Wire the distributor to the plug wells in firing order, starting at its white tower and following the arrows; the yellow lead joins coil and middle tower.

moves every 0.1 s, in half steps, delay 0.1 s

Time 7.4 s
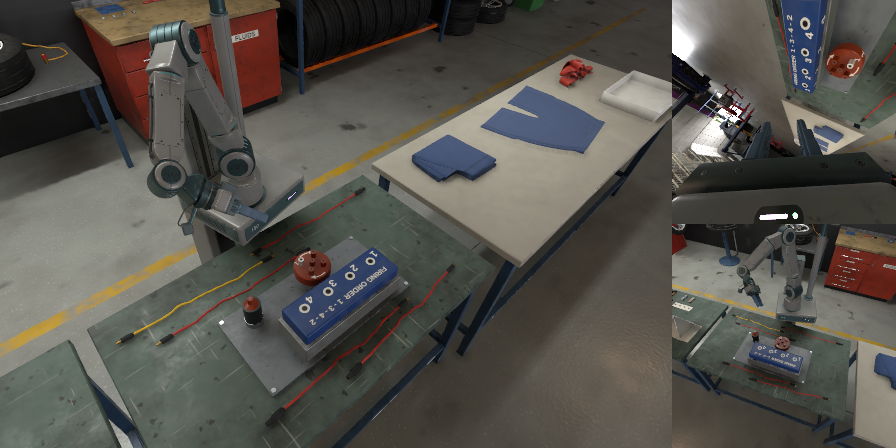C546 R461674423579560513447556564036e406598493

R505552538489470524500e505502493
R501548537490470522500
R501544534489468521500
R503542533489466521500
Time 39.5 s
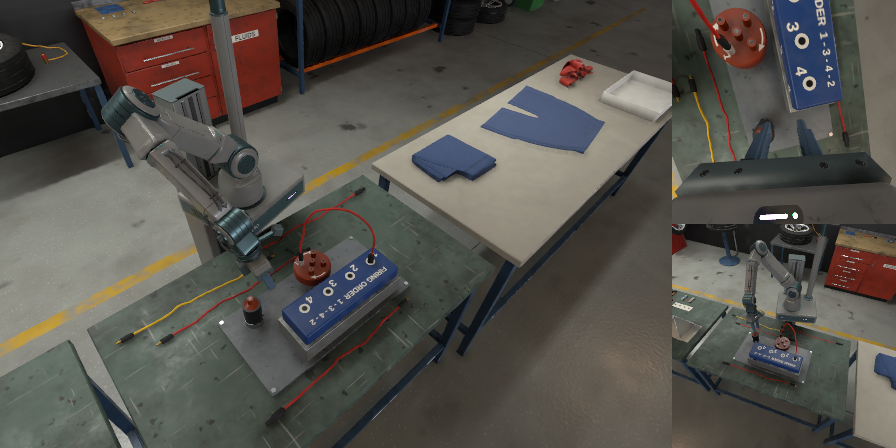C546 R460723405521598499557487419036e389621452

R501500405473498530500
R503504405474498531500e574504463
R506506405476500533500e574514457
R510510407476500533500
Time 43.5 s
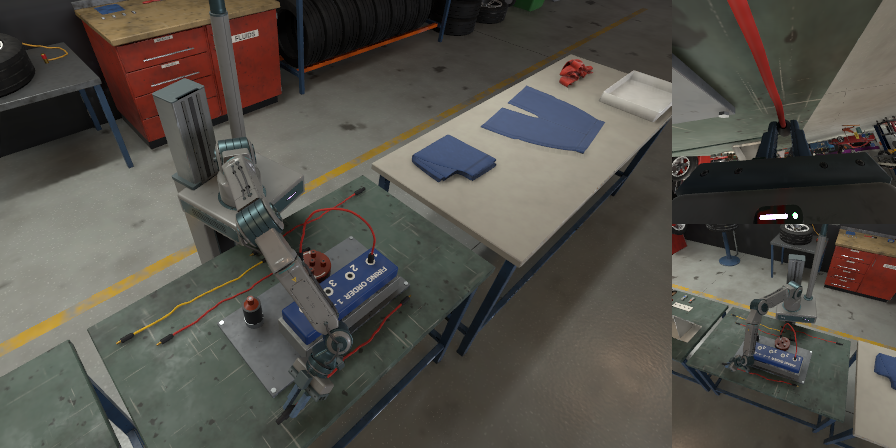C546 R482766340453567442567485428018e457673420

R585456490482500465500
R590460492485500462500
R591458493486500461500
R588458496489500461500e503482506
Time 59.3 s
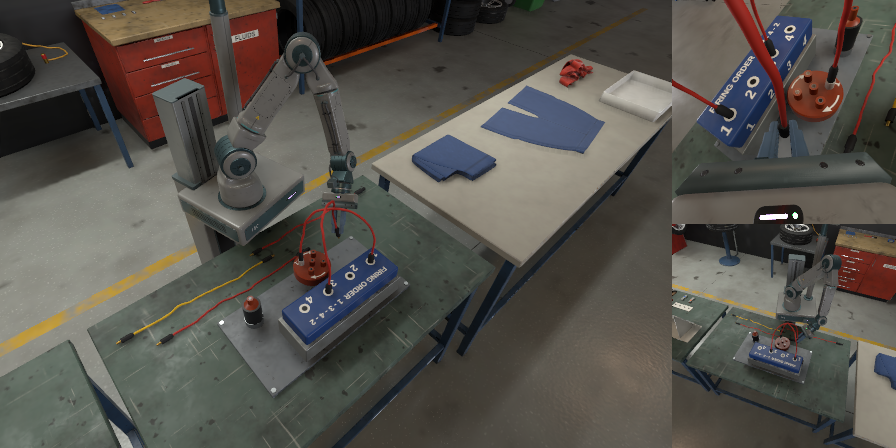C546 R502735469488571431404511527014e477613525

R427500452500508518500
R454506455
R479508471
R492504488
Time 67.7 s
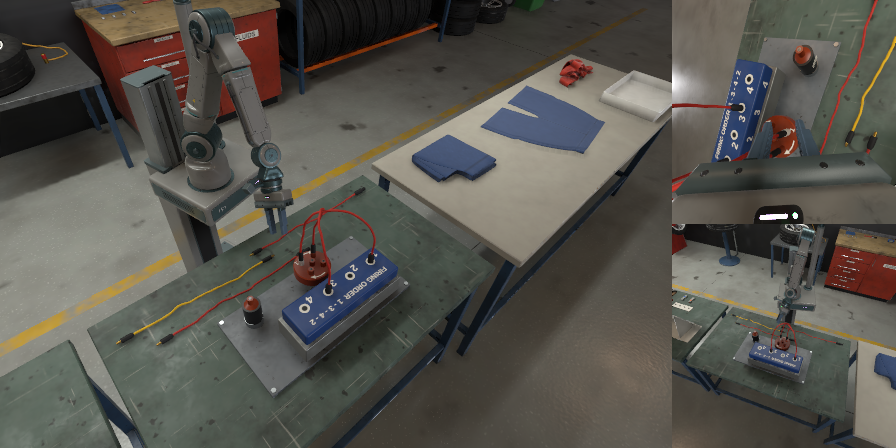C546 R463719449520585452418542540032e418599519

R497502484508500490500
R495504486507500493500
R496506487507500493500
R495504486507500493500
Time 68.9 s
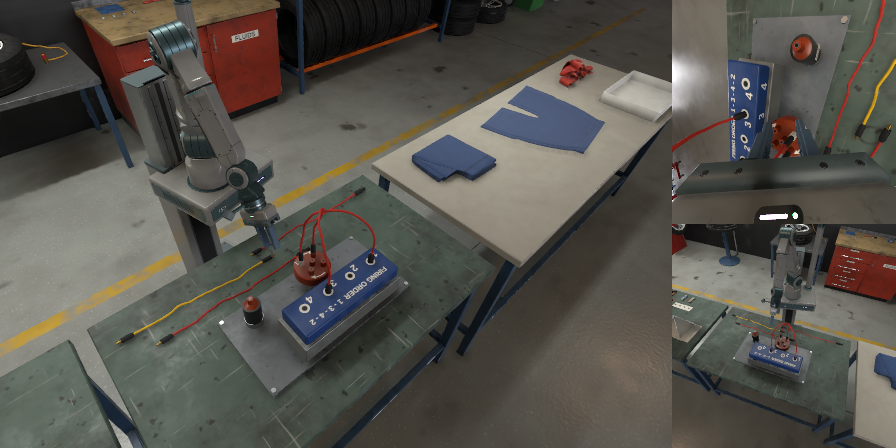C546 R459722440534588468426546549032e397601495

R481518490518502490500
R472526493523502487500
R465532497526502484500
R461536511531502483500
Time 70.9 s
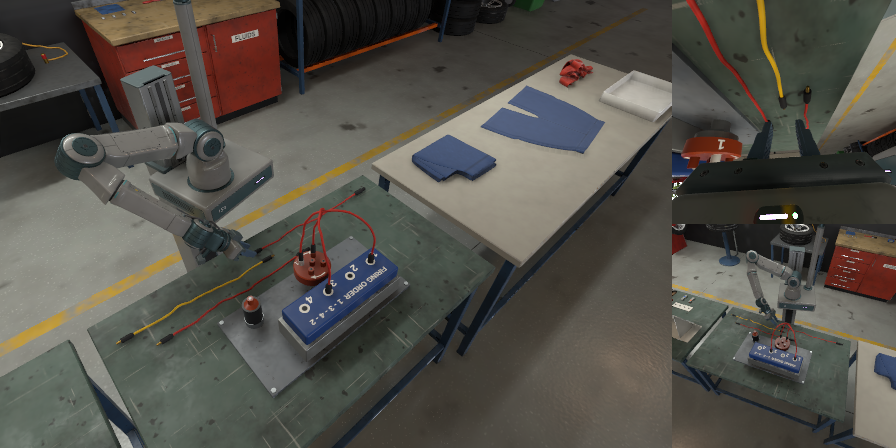C546 R435758468551576539439500579032e338657458

R525544515
R533558522
R533560522499502501500
R531560523
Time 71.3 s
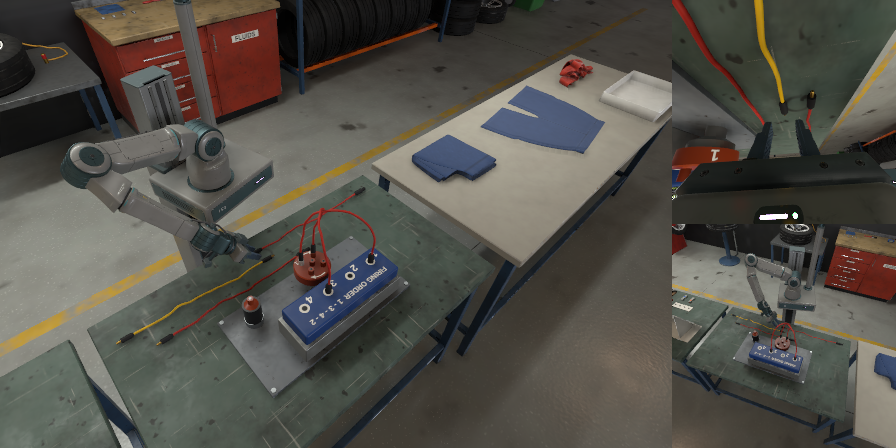C546 R440767471551576539439500579032e347663450

R529554523
R523542517
R516530512
R508516506
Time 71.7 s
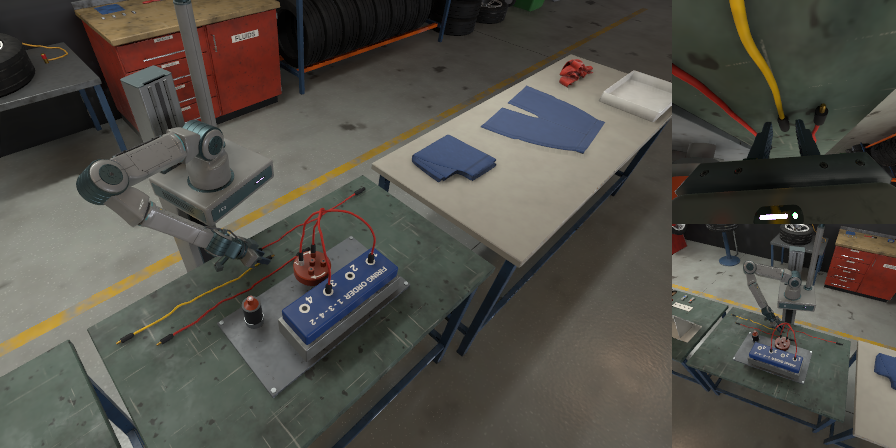C546 R446777475551577539440500580032e356668444

hold
hold
R501506501500500500468
hold
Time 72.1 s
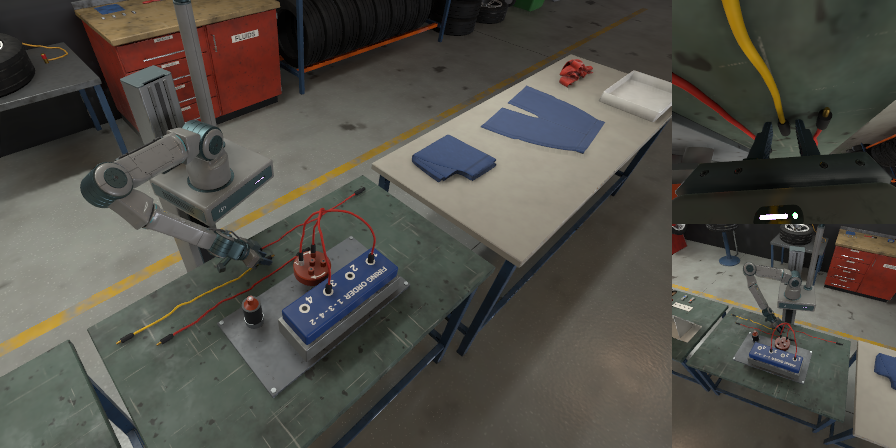C546 R446778475551577539440500580032e357668444

hold
R504506502
R507490505
R514464506e512464505
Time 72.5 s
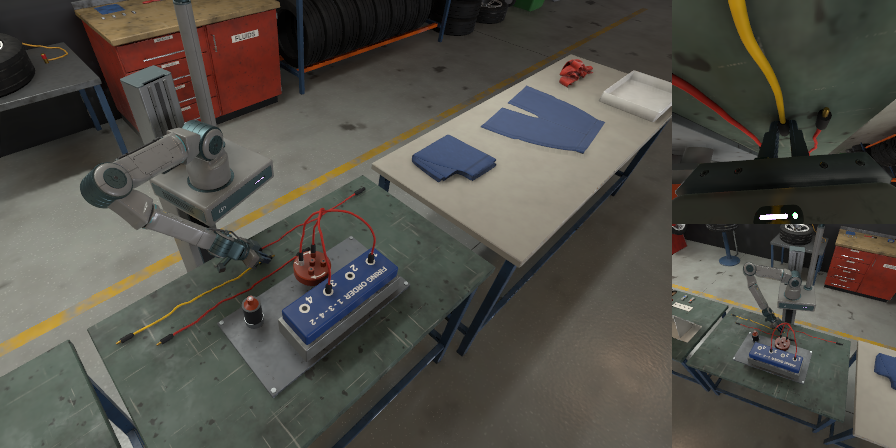C546 R446778475551577539440499580014e357668444

R523438514498500504500e539424508
R534422523496500514500e576392513
R542426526494500524500e614374522
R542438526494500532500e634376535
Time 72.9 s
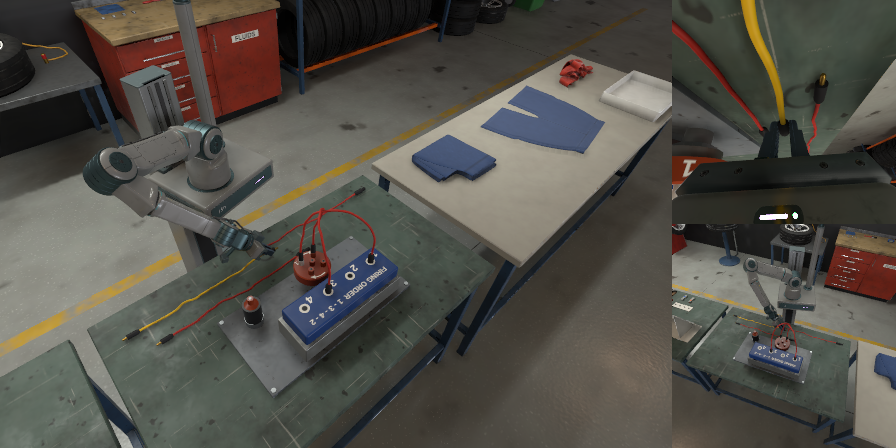C546 R452765479546581537440497580014e372648446

R540448523494500538500e633394547
R540454521492502539500e618416550
R541458519489502539500e608434551
R541462519488502538500
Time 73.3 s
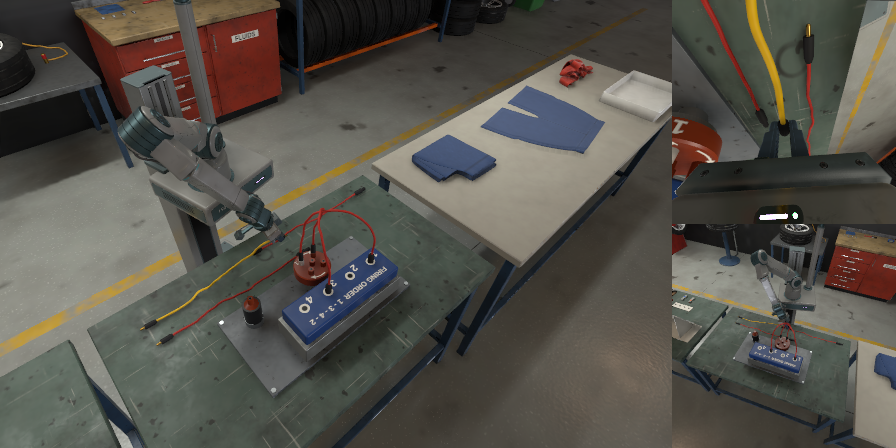C546 R460755484523592532443486581014e397629457

R543464515487502539500
R546468512485502537500
R549470510484502536500
R551474506484502536500
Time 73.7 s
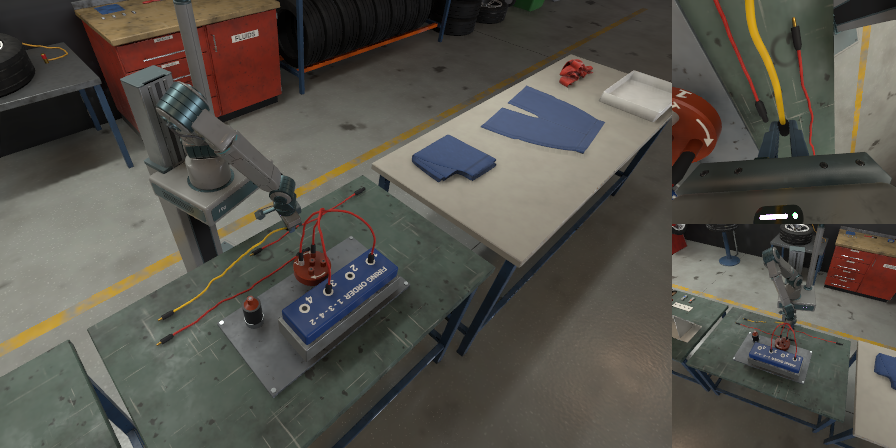C546 R470747487497597523449479583014e418622467

R552478501481502536500
R554484494481502536500
R555486486480502534500
R552488477477502534500
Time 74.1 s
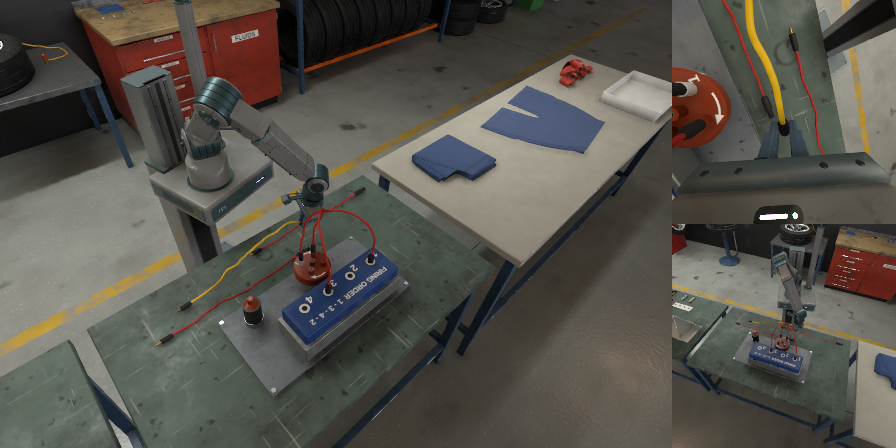C546 R481743487472596510456478587014e436626474

R548488467476500533500
R545488457474500531500
R538486447474500531500
R530482441473500530500
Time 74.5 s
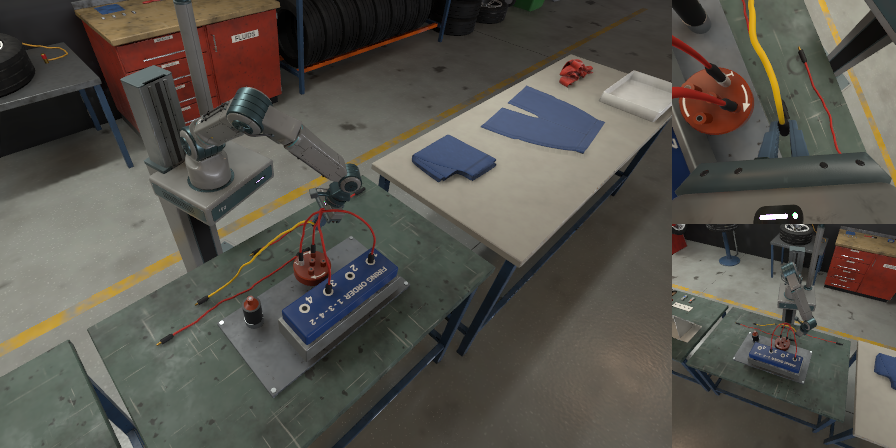C546 R491740480451587495461484591014e452636479

R522480435473500530500
R515478430470498530500
R501480424473498527500
R483484418475498523500e522524510
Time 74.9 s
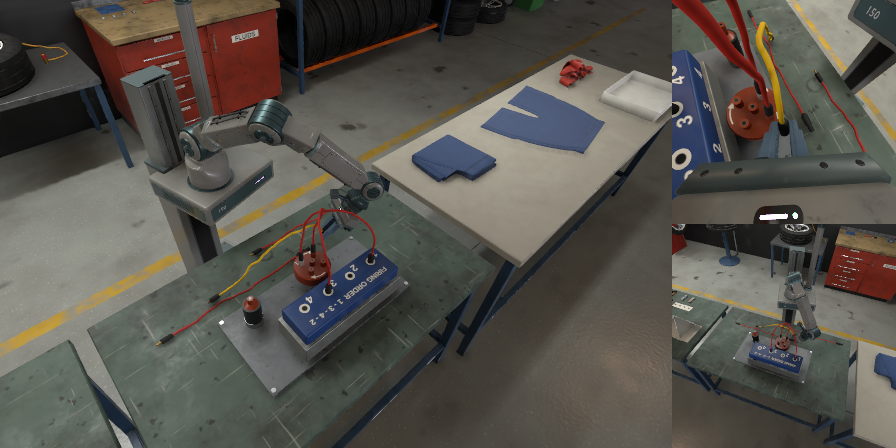C546 R496736466434572479463494593014e462645482

R466492423482498516500e506508500
R458502444e489494491
R462508467
R479504486500500500500
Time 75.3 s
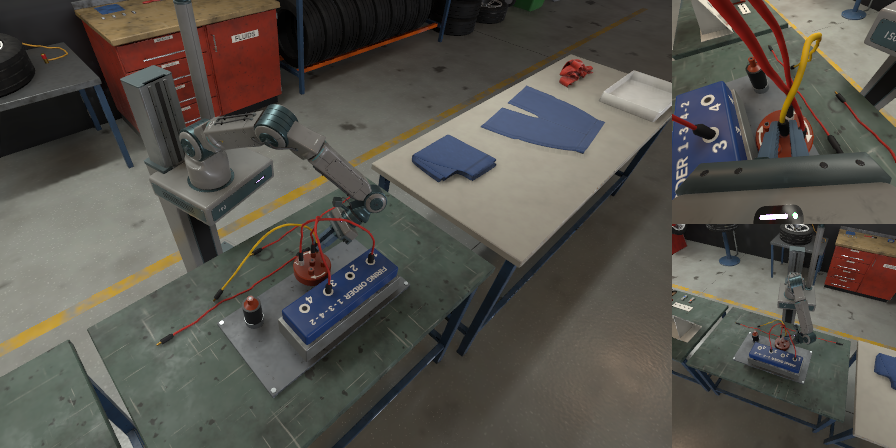C546 R489736452428563471463500593014e461645481

hold
R500500500
hold
hold
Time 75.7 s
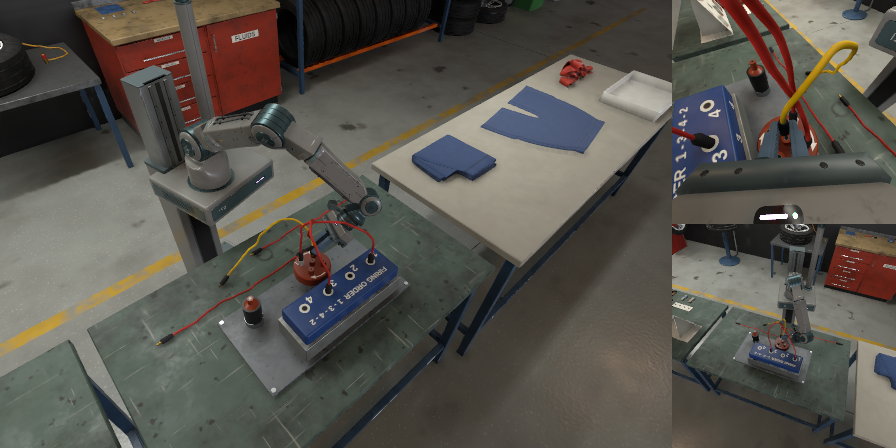C546 R487736452428563471463500593014e461645481

hold
hold
hold
hold
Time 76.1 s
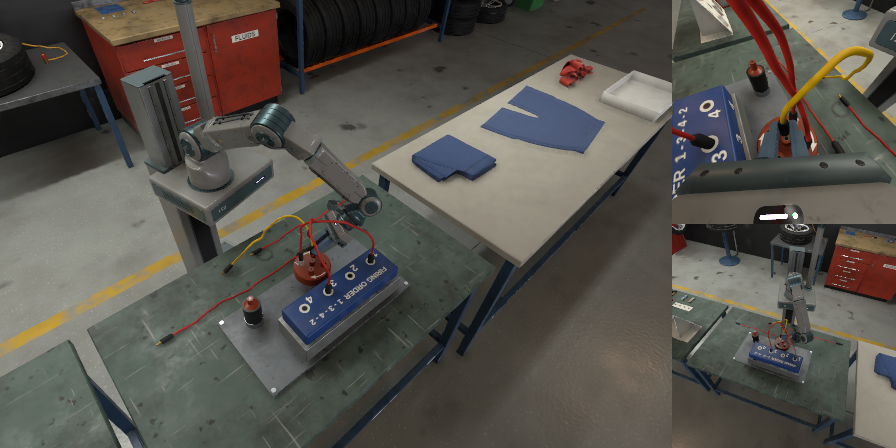C546 R487736452428563471463500593014e461645481

hold
hold
R503514503
R505526503501500499500
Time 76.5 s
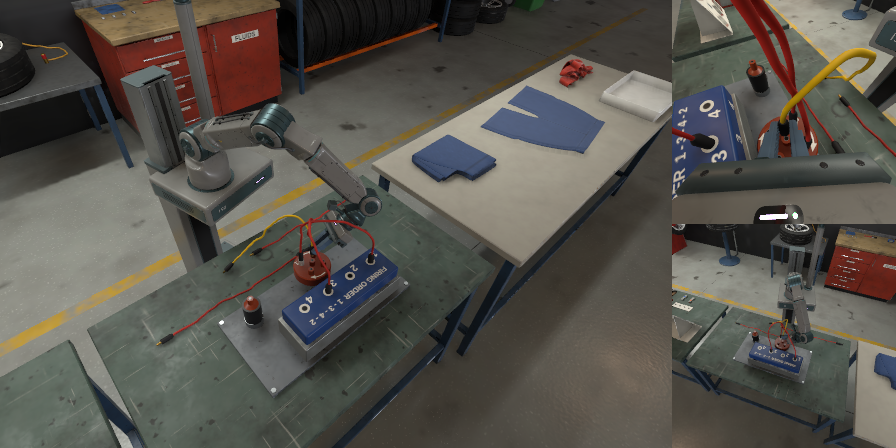C546 R487736452428563471463500593014e461646481

R504526502
R500514500
R493512498
R489514497
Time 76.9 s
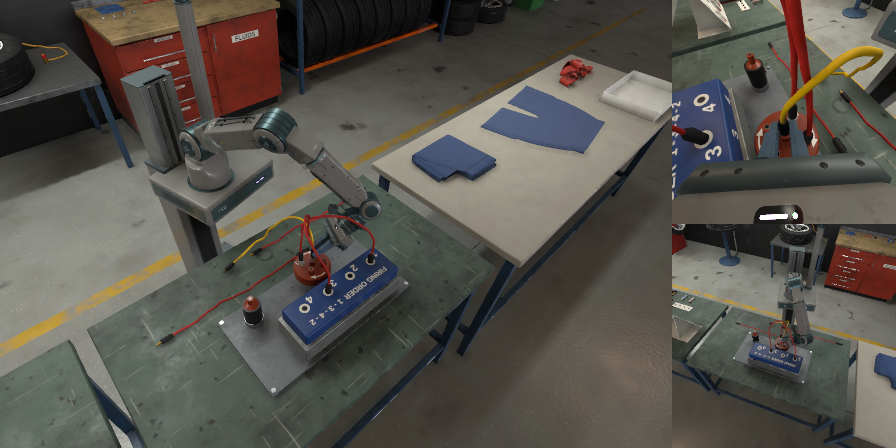C546 R488740452428564472463500593014e462648480

R492516497
R499516499
hold
R499508499
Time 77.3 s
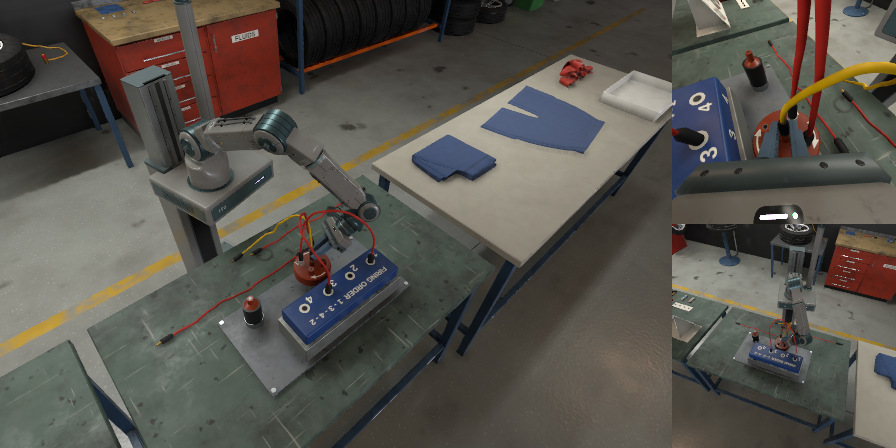C546 R487743452428564472463500593014e463649480

hold
hold
hold
hold
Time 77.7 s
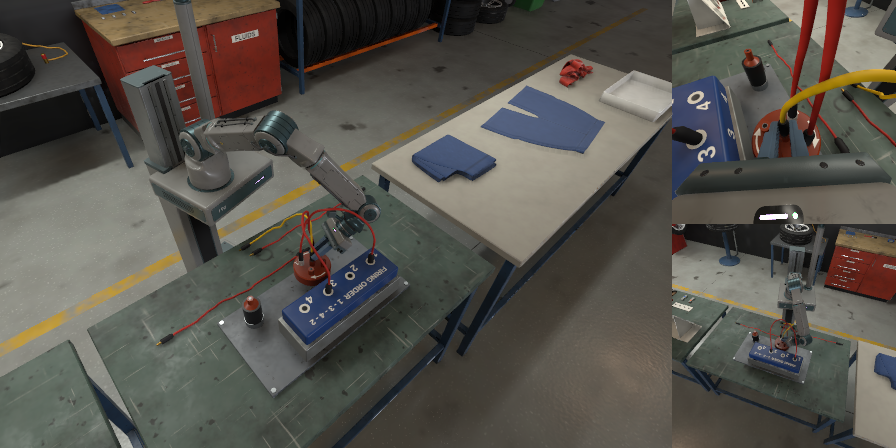C546 R487743452428564472463500593014e463649480

hold
R499510499
R500516500
R500522500501500499500
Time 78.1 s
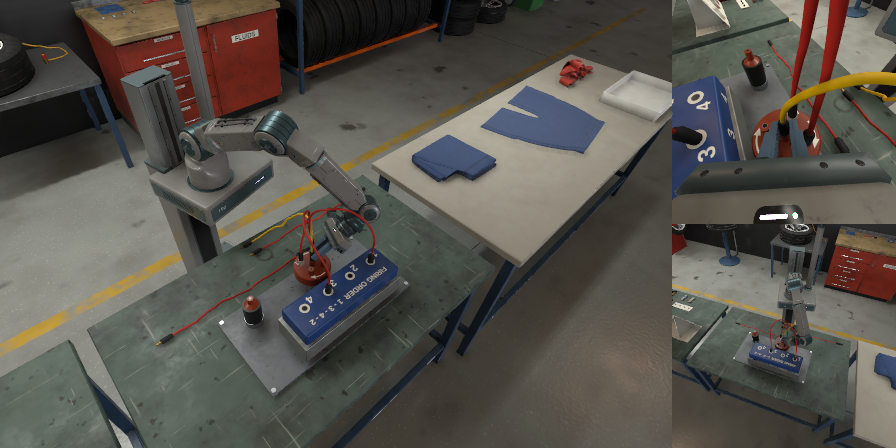C546 R487744452428564471463500593014e463650480

R500528500503500497500
R500530500
R500536500503500495500
hold
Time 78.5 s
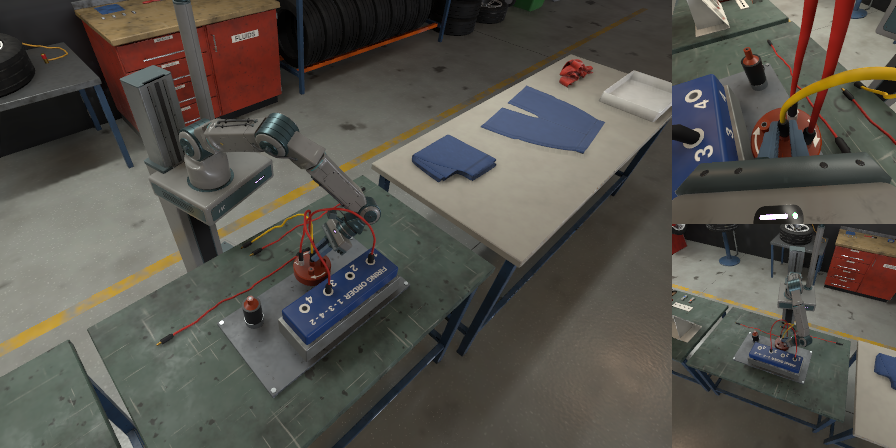C546 R487745452428563471463500593014e464652479

hold
R497526500503500495500
R499514501
R499508501503498497500
